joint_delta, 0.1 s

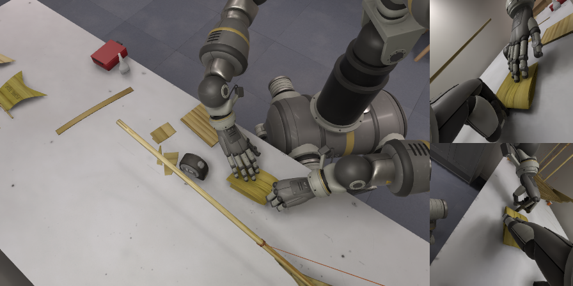R joints 65 -7 -85 56 84 -58 -63, 464 212 754, 2 -4 -100, -45 89 -4, 25, tips 47 87 62, 22 119 82, 3 130 84, -15 121 82, -33 103 71. L joints -29 33 11 118 18 -26 18, 392 352 759, 29 0 -96, -96 -2 -29, 0, tips 18 -36 68, 15 -36 103, 5 -36 62, -8 -33 55, -18 -32 50. Torso joints 237. Camera 578 566 1466, -8 -48 -87, -99 14 1

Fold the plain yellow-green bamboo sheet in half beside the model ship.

R501490496490496498503498t500500500i500500500m501496505r501500501 L507497493490498501498500t500499500i498491503m500500500r500500500l500500500
